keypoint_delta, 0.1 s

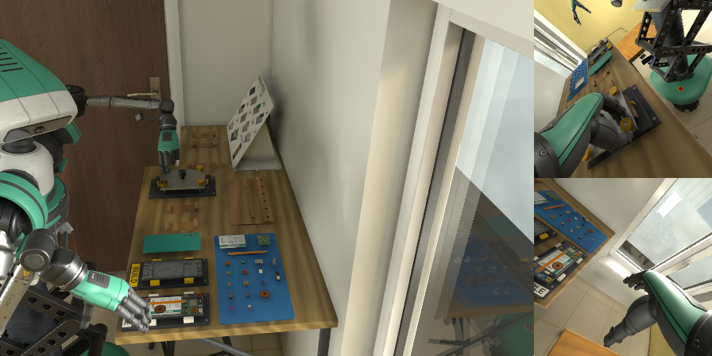R -282 732 724, 0 100 0, 99 0 13, 96, tips 15 -12 123, 21 106 124, 4 106 125, -13 107 122, -28 104 102. L -346 855 1605, 2 100 1, -11 0 99, 18, tips 16 -31 124, 23 -66 126, 6 -60 124, -10 -43 56, -22 -42 51. Base. Camera 1761, 1 48 88, 100 -3 0

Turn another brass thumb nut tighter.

R499500500 L496501499501500485494500515t499474490i498521492m501506497r500500500l501501501 B500500500
